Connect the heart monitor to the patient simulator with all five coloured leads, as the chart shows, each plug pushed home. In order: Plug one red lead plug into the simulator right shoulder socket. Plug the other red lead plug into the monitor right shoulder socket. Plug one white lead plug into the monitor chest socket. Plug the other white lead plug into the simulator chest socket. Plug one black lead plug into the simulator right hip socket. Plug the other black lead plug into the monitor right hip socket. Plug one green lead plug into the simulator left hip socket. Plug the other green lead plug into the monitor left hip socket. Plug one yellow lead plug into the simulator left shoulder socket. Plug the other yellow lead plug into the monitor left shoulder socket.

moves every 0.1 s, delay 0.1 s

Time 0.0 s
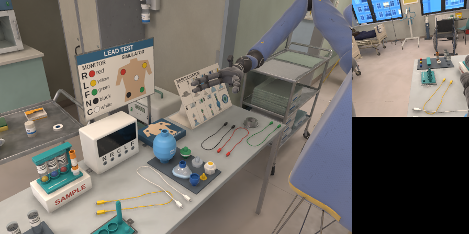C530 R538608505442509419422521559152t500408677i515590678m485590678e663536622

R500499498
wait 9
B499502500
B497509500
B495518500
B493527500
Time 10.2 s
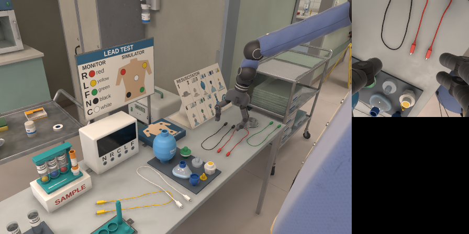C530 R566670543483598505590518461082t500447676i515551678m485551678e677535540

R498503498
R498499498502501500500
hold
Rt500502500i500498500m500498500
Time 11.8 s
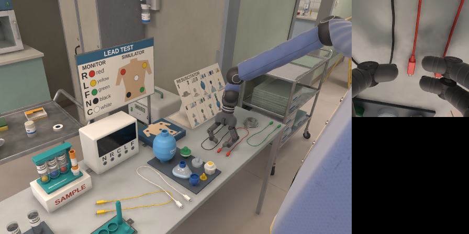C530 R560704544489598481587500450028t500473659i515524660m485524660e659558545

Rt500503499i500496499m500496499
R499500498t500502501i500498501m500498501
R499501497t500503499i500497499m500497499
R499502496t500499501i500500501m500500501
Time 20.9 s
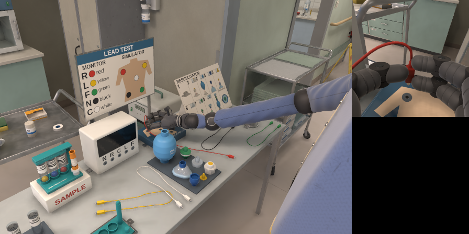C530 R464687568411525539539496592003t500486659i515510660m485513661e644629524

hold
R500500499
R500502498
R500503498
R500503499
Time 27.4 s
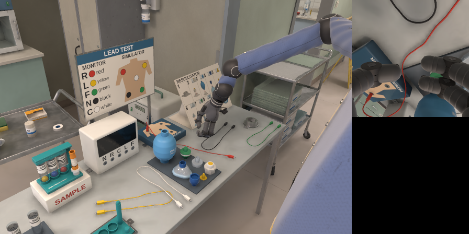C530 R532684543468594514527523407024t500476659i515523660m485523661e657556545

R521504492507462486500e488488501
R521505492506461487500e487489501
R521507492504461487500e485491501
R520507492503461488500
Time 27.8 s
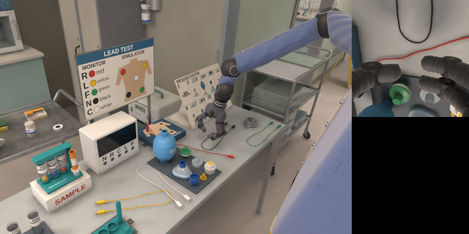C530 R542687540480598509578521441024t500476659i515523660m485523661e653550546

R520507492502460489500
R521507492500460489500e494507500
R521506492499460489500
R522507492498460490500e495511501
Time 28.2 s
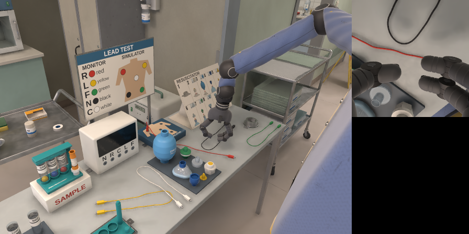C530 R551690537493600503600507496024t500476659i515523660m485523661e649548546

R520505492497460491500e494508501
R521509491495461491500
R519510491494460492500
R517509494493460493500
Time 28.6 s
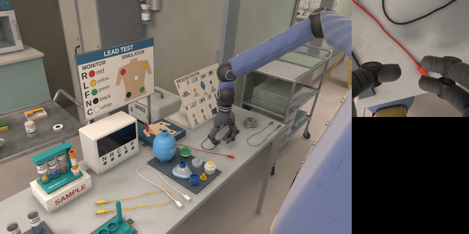C530 R561694533506600498584496553024t500476659i515523660m485523661e646551546

R513512495492463493500e485515501
R508516496492467494500
R504514497494476496500
R500505499497489498500
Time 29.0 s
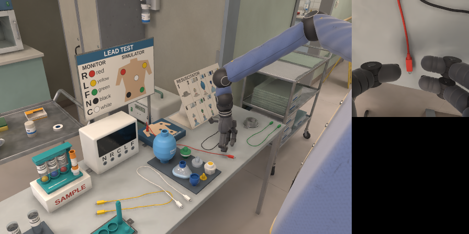C530 R567701531519598492539500592024t500476659i515523660m485523661e638555546

hold
hold
R503506496t500503500i500497500m500497500
R505513493500499499500t500503499i500498499m500497499
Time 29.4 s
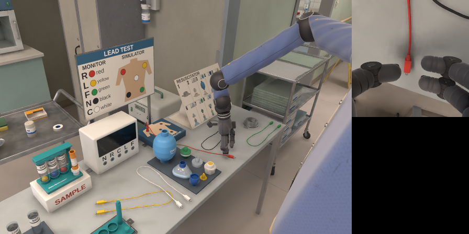C530 R567702531520598492534501594024t500476659i515523660m485522661e637556546

R505516493t500502500i500497500
R502515496t500503499i500498499m500497499
R501512497t500499500i500499500m500499500
R501508498t500499500
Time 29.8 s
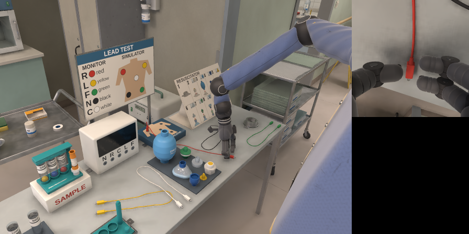C530 R569709529522597491533501594018t500479658i515520660m485520660e636559546

R500503499t500499500m500501500
hold
Rt500504500i500497501m500496500
Rt500505500i500496500
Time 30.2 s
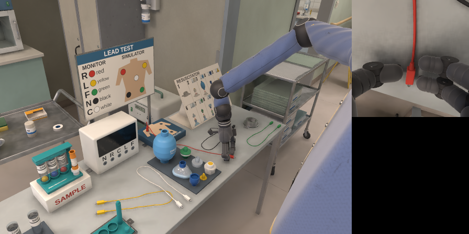C530 R569711529521597492533501594017t500479658i515519659m485519660e635561546

Ri500496500m500495500
Rt500504500i500496500m500495500
Ri500496500m500495500
Rt500503500i500496501m500495500
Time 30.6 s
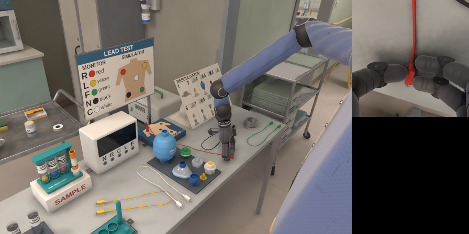C530 R569711529521597492533501594007t500484658i515514659m485514660e635561546

Rt500498500i500496501m500501500
Ri500496500
Ri500495500
Ri500495500
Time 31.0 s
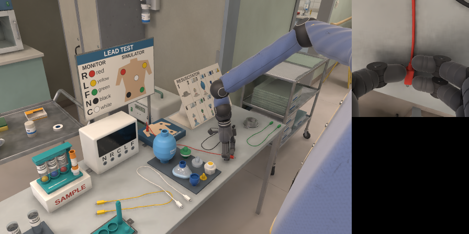C530 R569711529521597492533501594007t500483659i515510660m485514660e635561546

Rt500501500i500501500m500499500
Rt500505499i500499499m500496499
hold
Rt500504498
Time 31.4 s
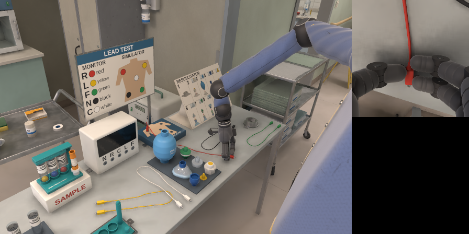C530 R569711529521597492533501594005t500484659i515509660m485513660e635561546

Ri500498499
hold
hold
R499484499501503501500
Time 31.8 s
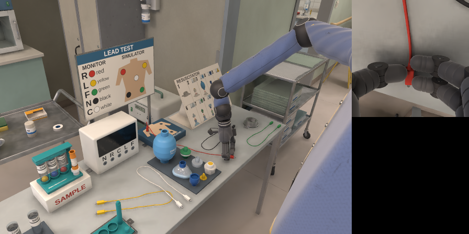C530 R569711529521597492533501594004t500484658i515509660m485513660e635561546

R497468499503507501500
R488455499505511502500
R479449500506515504500t500504498i500497498m500497498
R471446501507518505500e504474500
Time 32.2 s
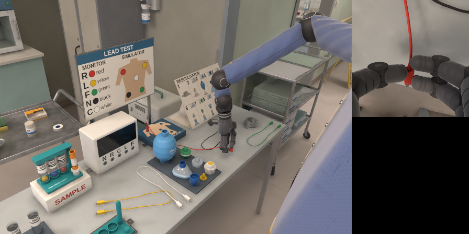C530 R565697529517598495545497589004t500485658i515509660m485512660e639555546

R468446502507520506500e500474499
R465446502507520507500t500505498i500495498m500495498e500475499
R466447502507520507500
R466447502506520508500t500506497i500495497m500495497
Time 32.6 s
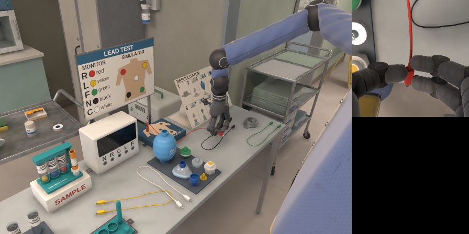C530 R551674531507600502569494572003t500485658i515509660m485512660e641544546

R466448502506520508500t500507497i500494497m500494497
R467447502505519508500t500508496
R466447501505519509500e495479497
R466447502504520510500t500509495i500492496m500492496e494478496
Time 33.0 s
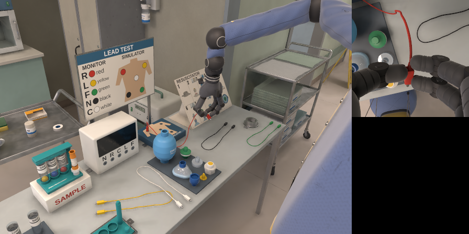C530 R536652533497599510588498548003t500485659i515509661m485512661e640535545

R466447502503520510500e493480496
R464449502503519510500e489482496
R460452501502519510500t500510494i500491495m500491495e484484496
R456456499500520510500e480486496
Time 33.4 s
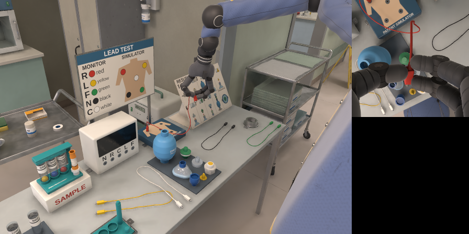C530 R518627536485597518598512517003t500485659i515509661m485512661e633523543

R453460497499520510500t500511494m500490495e474483494
R449464496499520510500t500512493i500490494m500490494e466466487
R446468495498520509500e462460483
R444473493496520508500e459476485
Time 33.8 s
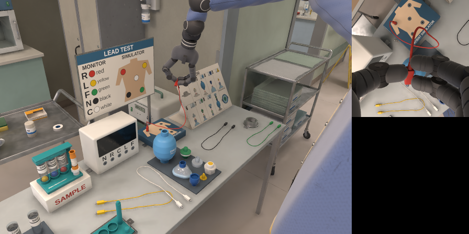C530 R499614536478595521596524490003t500485659i515509661m485512661e623514540

R443478493495519508500t500513492i500489493m500488493e458493488
R442482493495519508500e457503490
R442485491494520508500t500514491i500488493e455504488
R443492485493524508500
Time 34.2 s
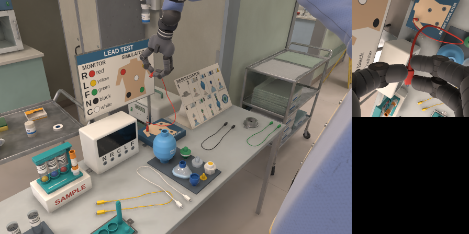C530 R473605534474594521586533460003t500485659i515509661m485512661e604507534

R447501479492527508500
R457513473491529507500t500516490i500487492m500486492e457519488
R470524469491530506500e462512486
R481534465491530505500e467515488
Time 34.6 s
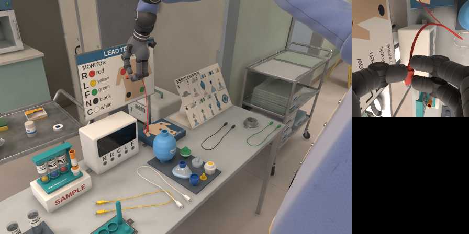C530 R451610523474594520553531421003t500485659i515509661m485512661e579512526

R490541462491530504500t500517489i500485491m500485491e472527493
R495546461490530503500e474536496
R498549462491529502500
R498551464492528502500
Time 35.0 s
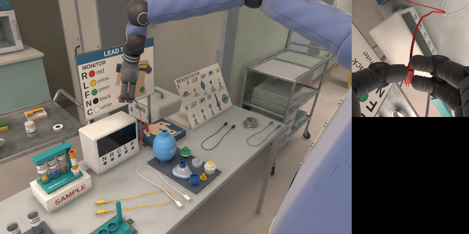C530 R448627510477596518517522404003t500485659i515509661m485512661e570520524

R498552467493528502500
R497554471493526502500t500518488m500484491e478541492
R497556475494524502500e479543491
R496557479495521502500e483547492
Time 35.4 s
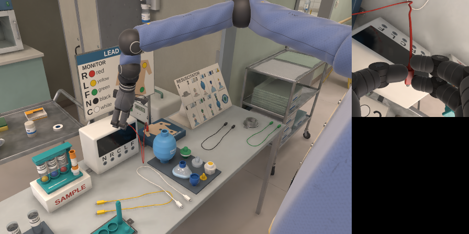C530 R446650497481597516477512403003t500485659i515509661m485512661e560537521

R496559484496520502500e485548492
R496560489497517503500e489547492
R495560494498515503500e492546492
R495558498498513503500e493544491
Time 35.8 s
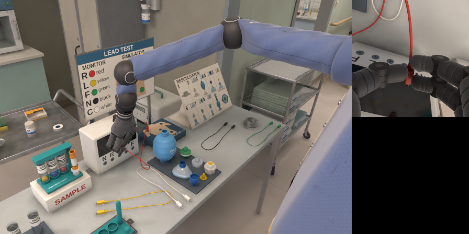C530 R444677491483597516450505414003t500485659i515509661m485512661e554557518

R495553500499510503500e495542491
R496542502500507503500e499540493
R497531502500504502500
R498515502500502502500
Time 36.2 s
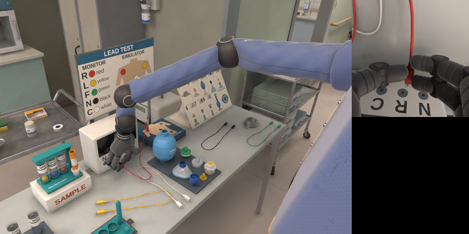C530 R442698491483597516438502422003t500485659i515509661m485512661e551574514

R500503500
Rt500517489m500485491
Rt500514492i500488493m500488493
hold
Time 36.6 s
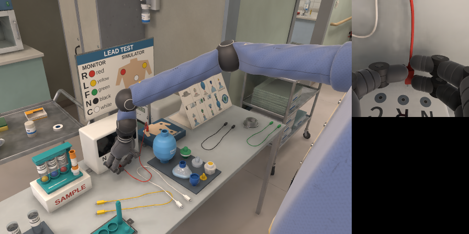C530 R442701492482597517437501422003t500485659i515509661m485512661e552578514

R498498501
R497498503
R497497503
R497497502500501500500
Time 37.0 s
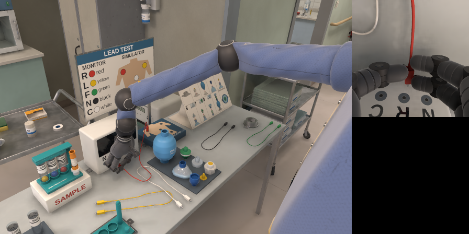C530 R441701493482597517437501422003t500486659i515509661m485512661e552578514

R496497502
R497498503
R497498503
R497498503
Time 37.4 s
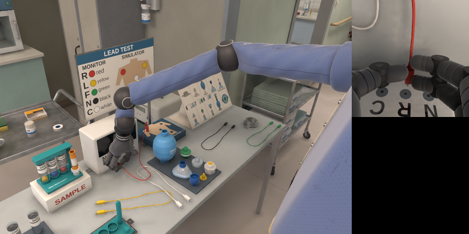C530 R440700495482597517436501423002t500486659i515509661m485512661e551578513

R497497502
R497497502
R497498503
R496499503
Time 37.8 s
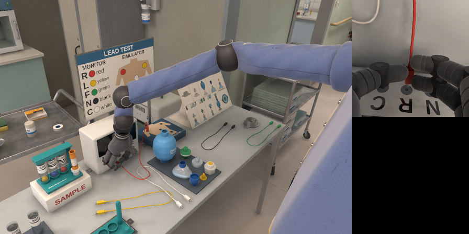C530 R438700496482597517437501423002t500486659i515509661m485512661e551577513

R496499502
R496498502
R497498503
R497498503
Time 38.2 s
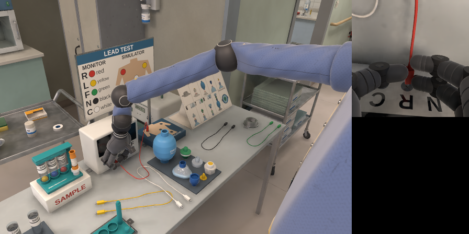C530 R436700498482597516437501423003t500485659i515509661m485512661e550577512

R496499502t500514491m500487493
R495499503t500516490i500486492m500486492
R494498504t500518488i500485490m500484491
R494499505i500484490
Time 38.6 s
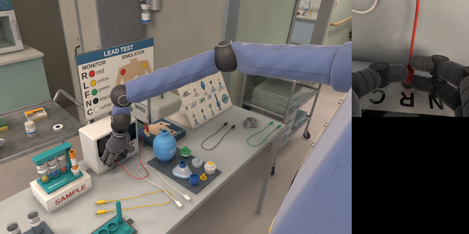C530 R436700499482597516437501423002t500486659i515509661m485512661e549578511

R493499505
R494499504
hold
R500499499
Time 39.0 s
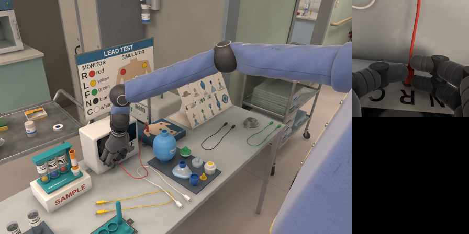C530 R435700500482597516437501423002t500486659i515509661m485512661e548578511

hold
hold
hold
hold
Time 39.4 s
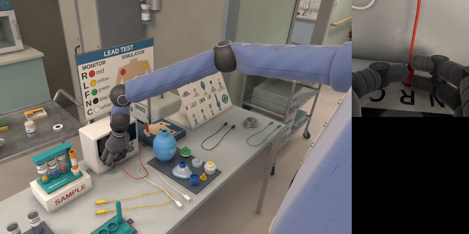C530 R435700500482597517436501423002t500486659i515509661m485512661e549578511

hold
R500498499
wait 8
Rt500513491i500489493m500488493
Rt500503495i500501496m500499496
Rt500494499i500510499m500507499
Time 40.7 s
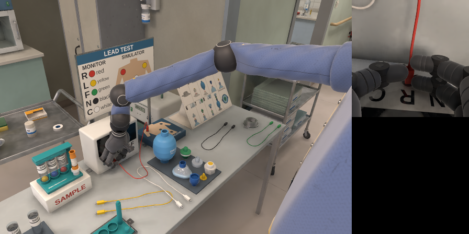C530 R435700500482597517436501423002t500486659i515509661m485512661e549578511

Rt500493500i500512499m500508499
Rt500491502m500508500
R501499498t500496500i500504500m500503500
Rt500499500
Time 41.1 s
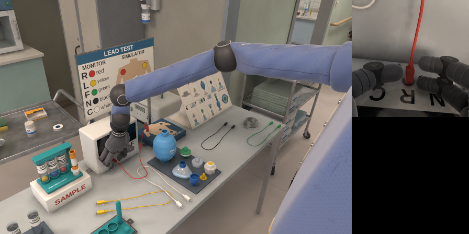C530 R435700500482597517437501423019t500478659i515520660m485520660e549578511

Rt500501500
hold
hold
R506486494501498499500
R514475488501493499500t500498500i500502500m500502500
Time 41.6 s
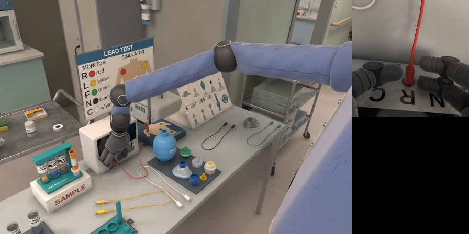C530 R436698499482597517437502422019t500478659i515520660m485520660e549576512

R521475483503483499500
R527483482505474498500t500498500
R528490481505470498500m500501500e516483515
R527492481505469498500e514481513
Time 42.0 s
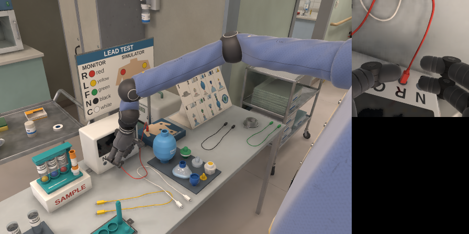C530 R445691493479596517461507408023t500476659i515522660m485522660e555570517

R527494481506469497500e514485512
R527493481506470497500e512485510
R527494482506470497500
R527495482506469497500
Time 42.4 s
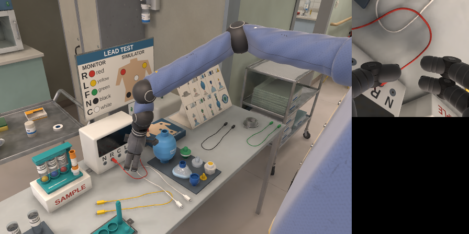C530 R456688485475596515506517402023t500476659i515522660m485522660e561562523

R527496482506469496500
R526497481505470495500e506486504
R526499481505470494500e502485502
R525500482504470493500
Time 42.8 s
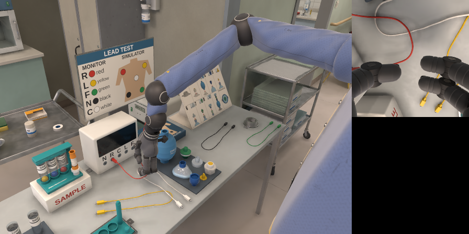C530 R468687477475596512551523417023t500476659i515522660m485522660e565555526

R526502482503470492500
R526501483502470492500
R526502483501470492500e499489499
R525504483500470492500e496490497
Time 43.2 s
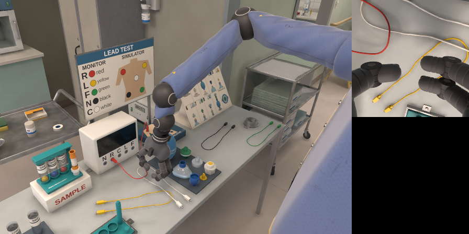C530 R479688469481598506584519449023t500476659i515522660m485522660e566550526

R524505482499470491500
R523506483498470491500
R524506483496471491500
R524507483495471491500
